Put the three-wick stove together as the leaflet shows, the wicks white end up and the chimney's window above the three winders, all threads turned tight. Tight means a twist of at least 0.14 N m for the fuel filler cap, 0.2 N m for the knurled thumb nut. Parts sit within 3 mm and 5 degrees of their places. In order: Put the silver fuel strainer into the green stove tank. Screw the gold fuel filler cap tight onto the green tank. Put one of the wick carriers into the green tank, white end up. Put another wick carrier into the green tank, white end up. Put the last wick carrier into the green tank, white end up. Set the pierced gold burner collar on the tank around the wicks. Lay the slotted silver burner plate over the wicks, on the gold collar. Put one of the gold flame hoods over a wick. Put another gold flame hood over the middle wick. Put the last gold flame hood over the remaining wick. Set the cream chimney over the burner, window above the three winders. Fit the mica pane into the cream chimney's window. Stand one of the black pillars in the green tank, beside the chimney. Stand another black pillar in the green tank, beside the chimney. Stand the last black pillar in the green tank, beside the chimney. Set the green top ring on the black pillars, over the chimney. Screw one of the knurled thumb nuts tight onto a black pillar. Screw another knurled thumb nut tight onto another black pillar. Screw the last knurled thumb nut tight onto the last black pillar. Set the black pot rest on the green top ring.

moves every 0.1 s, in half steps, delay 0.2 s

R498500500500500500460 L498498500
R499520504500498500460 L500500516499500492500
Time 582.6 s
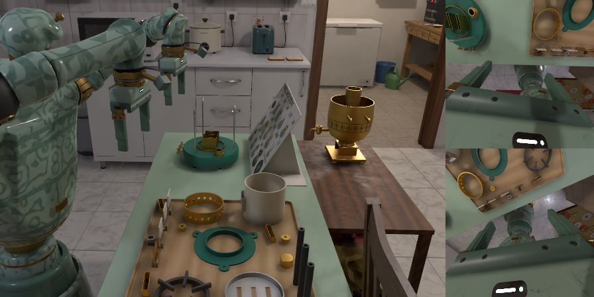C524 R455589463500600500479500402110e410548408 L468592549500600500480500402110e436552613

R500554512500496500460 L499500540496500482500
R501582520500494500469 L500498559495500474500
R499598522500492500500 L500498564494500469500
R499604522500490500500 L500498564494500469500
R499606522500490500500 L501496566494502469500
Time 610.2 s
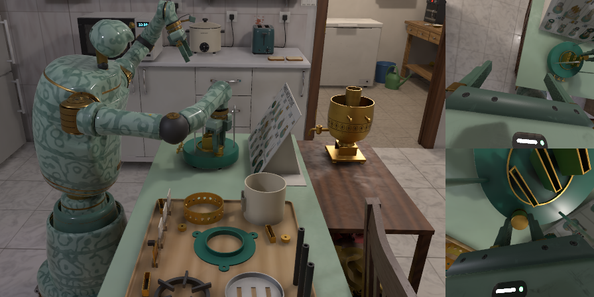C524 R500656599500600501560499580033e467611535 L466591696543590499499500400110e408583744

R498502502500598502500
R498502502500598502500e500504502
R500502502500600502500e500496500
R500502500500598502500
R500502500500598502500
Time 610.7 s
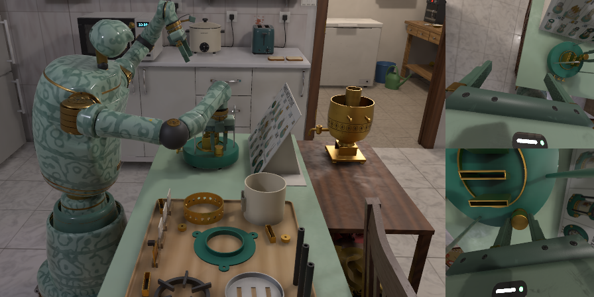C524 R500656599500600501600500500033e467614535 L466591696543590499499500400110e408583744

R500502502500600502500
R500502502502592502500
R500502502502558502500
hold
hold
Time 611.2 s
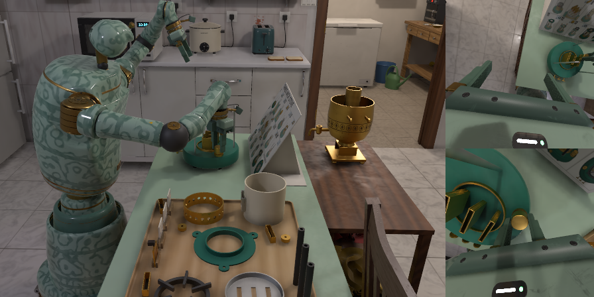C524 R500656599500600501562500421033e467618536 L466591696543590499499500400110e408583744

hold
R500502502502500502510
R500502502502500502508
R500500500
hold
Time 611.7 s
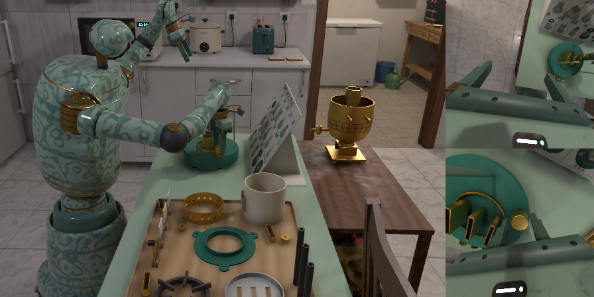C524 R500656599499600501554501416043e467619537 L466591696543590499499500400110e408583744

R498498500500476500500
R498500500500434500500
R500498500500406498500
R500496498502396498500
R498498498502396500500
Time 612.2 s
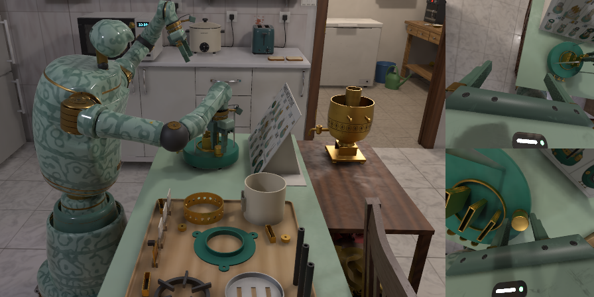C524 R500656599499600501578501438041e467617536 L466591696543590499499500400110e408583744

R498498500500394500500
R500498500500396498500
R500498500500394498500
R498498498500394500500
R500498500500396500500
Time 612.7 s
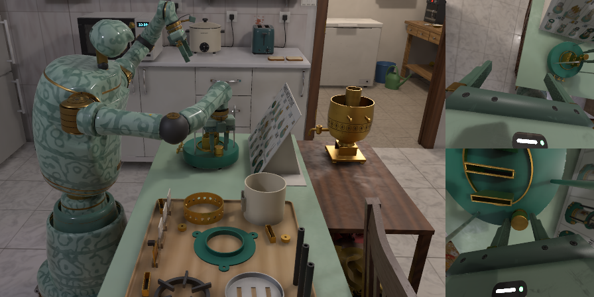C524 R500656599499600501595500532041e467610535 L466591696543590499499500400110e408583744

R500498500502396500500
R498498500502396500500
R498498498502396498500
R498498498500396498500
R500498500500418500500
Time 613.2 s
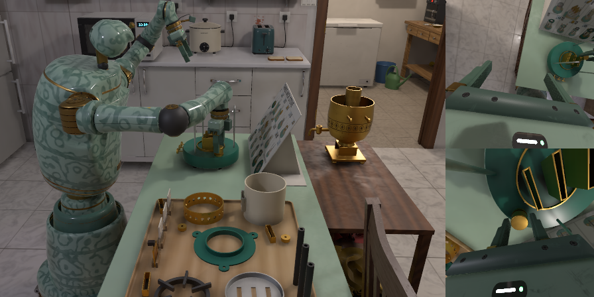C524 R500656599499600501525499597041e467603534 L466591696543590499499500400110e408583744

R500498500500460500500
hold
hold
hold
hold
R498500500500500500460
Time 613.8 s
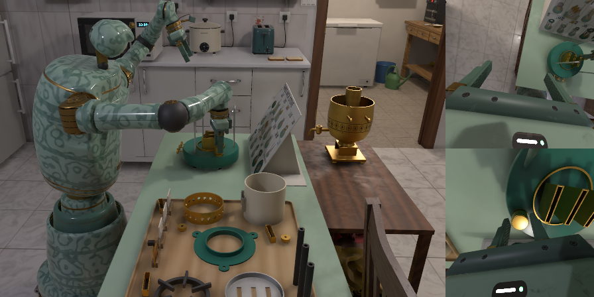C524 R500656599499600501478499597041e467600534 L466591696543590499499500400110e408583744

hold
hold
hold
R500498500500508500500
R500498500500546500500e499516496
R500498500500584500500
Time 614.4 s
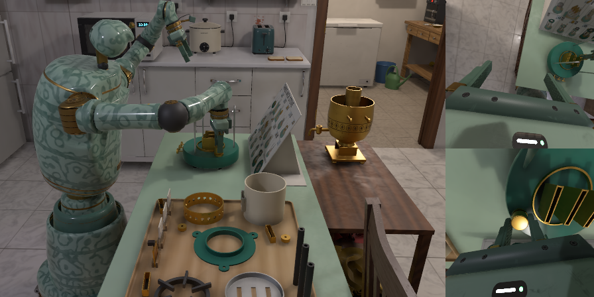C524 R500656599499600501478499597033e467600534 L466591696543590499499500400110e408583744

R500498500500602500500
R500498500500604500500
R500498500500604502500
R500498500500604502500
R500498500500606500500
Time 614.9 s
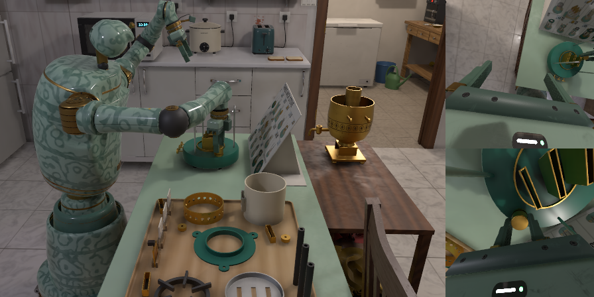C524 R500656599500600501548499587033e467605534 L466591696543590499499500400110e408583744

R500498500500606500500
R500498500500604502500
R500498500500604502500
R500498500500606502500
R500498500500606502500e499530508
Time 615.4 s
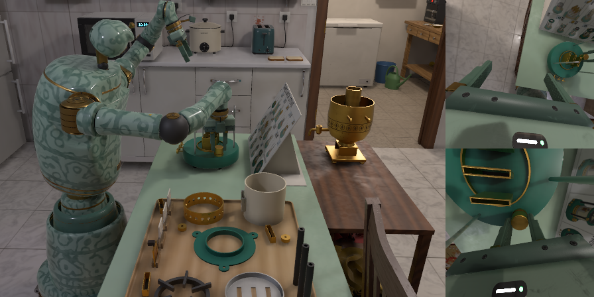C524 R500656599500600501600500507033e467610534 L466591696543590499499500400110e408583744

R500498500500606502500
R500498500500598502500
R500498500502560502500
R500498500502522500500
hold
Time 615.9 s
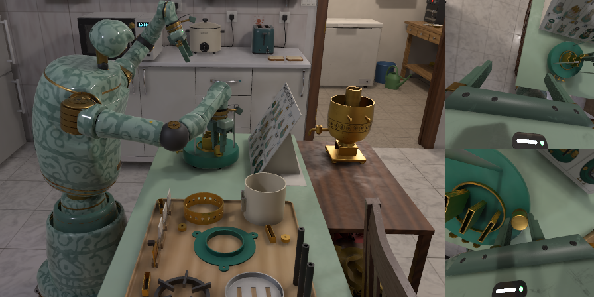C524 R500656599500600501562501421033e467617536 L466591696543590499499500400110e408583744

hold
R500498500502498500510
R500498500502498500508
hold
hold
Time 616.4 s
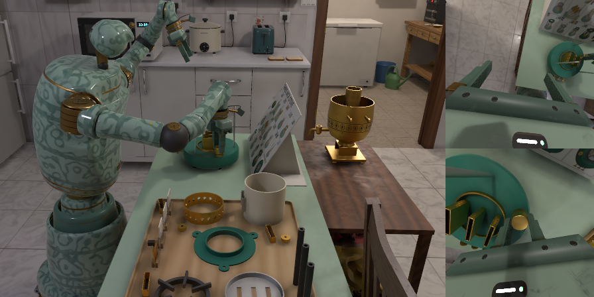C524 R500656599500600501554501416033e467618536 L466591696543590499499500400110e408583744

R498500500500492500500
R498500500500456500500
R498498500500416500500
R498498500500398500500
R500498500500396498500
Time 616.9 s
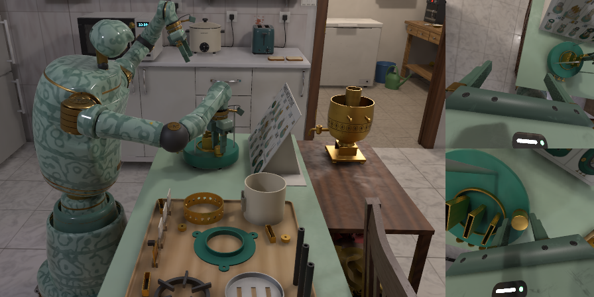C524 R500656599499600502565502424041e467617536 L466591696543591499499500400110e408583744

R500498500500396498500
R498498498500394500500
R498500498500394500500
R498500500502394500500
R500498500502396500500
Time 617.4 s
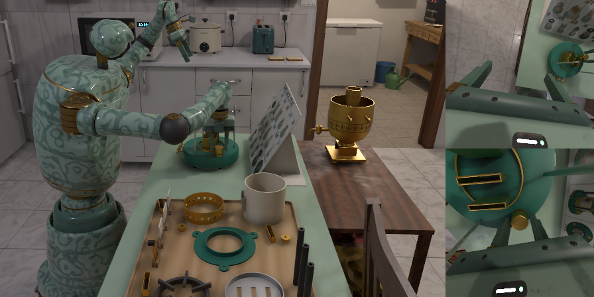C524 R500656599499600501600501502041e467610535 L466591696543590499499500400110e408583744

R500498500500396498500
R498498500500396498500e500486500
R498498500500394500500
R500498498502396500500
R500498498502402500500
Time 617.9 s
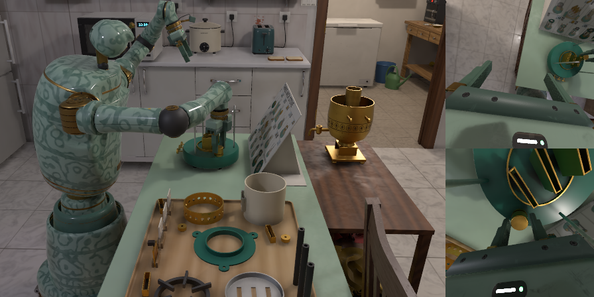C524 R500656599499600501543500590041e467604534 L466591696543590499499500400110e408583744

R498498500500440498500
R498498500500478500500
hold
hold
hold
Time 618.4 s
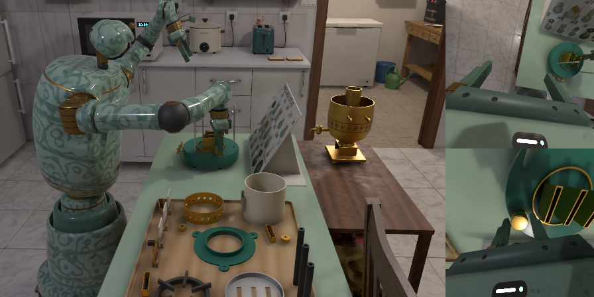C524 R500656599500600501478499598041e467601534 L466591696543590499499500400110e408583744

hold
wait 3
R498498498500500498460
hold
hold
R500498500
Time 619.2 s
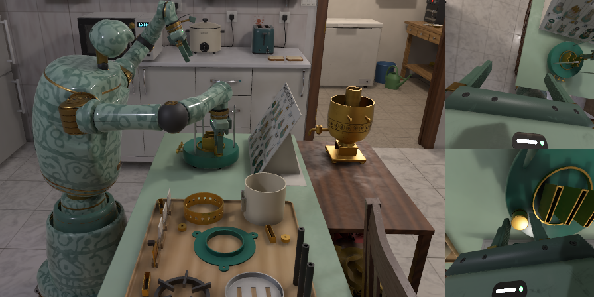C524 R500656599499600501478499598033e467601534 L466591696543591499499500400110e408583744

R500498500500524500500
R500498500500566500500
R500498500500596500500
R500498500500604502500
R500498498500604502500
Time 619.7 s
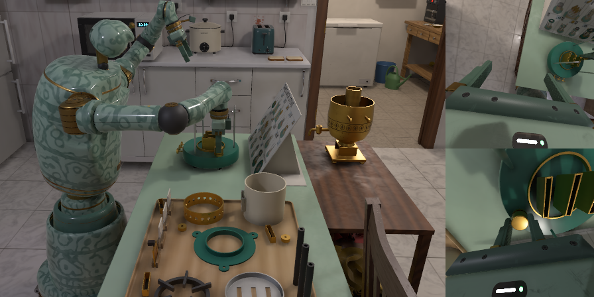C524 R500656599500600501511499599033e467602534 L466591696543590499499500400110e408583744

R500498498500606500500
R500498498500606500500
R500498498500604502500e501526504
R498498498498606502500
R498498498500606502500
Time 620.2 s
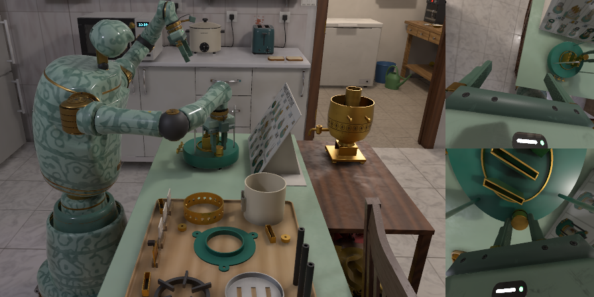C524 R500656599500600501589500545033e467607534 L466591696543590499499500400110e408583744

R498498498500604502500
R498498498500606502500
R498498500500606502500
R498498500500604502500
R498498500500580502500
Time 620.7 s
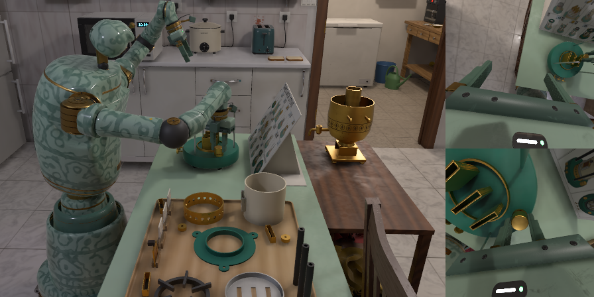C524 R500656599500600501586500449033e467614535 L466591696543591499499500400110e408583744

R498498500500540502500
hold
hold
R498498498502498502510
R498498498502498502508
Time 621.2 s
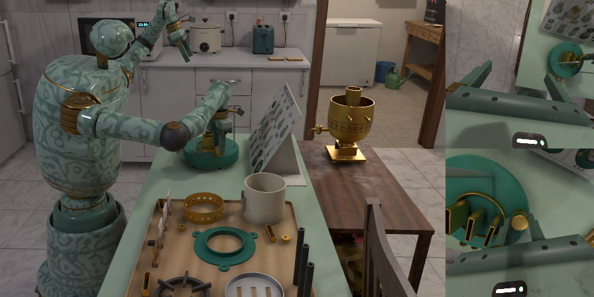C524 R500656599500600501554501416033e467617536 L466591696543590499499500400110e408583744

R498498500500492502500
R498498500500456500500
R498498500500416498500
R498500500500398500500e501482496
R500498500500396500500
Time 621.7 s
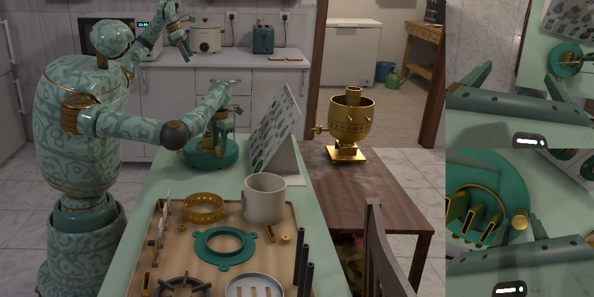C524 R500656599499600501572501430041e467616536 L466591696543591499499500400110e408583744

R500498500500396500500
R500498498502396498500
R498500498502396498500
R498500500500394500500
R500498500500396500500
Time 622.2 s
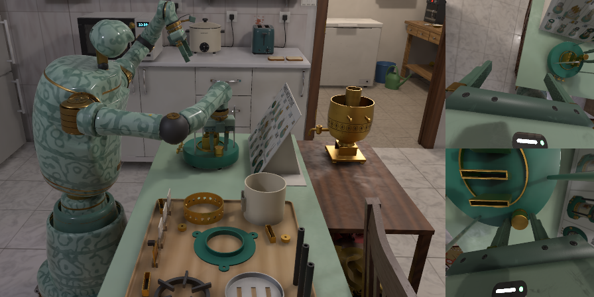C524 R500656599499600501599501512041e467610534 L466591696543590499499500400110e408583744

R500498500500394498500
R498498498502396498500
R498498500502396500500
R500498500500394500500
R500498500500402498500
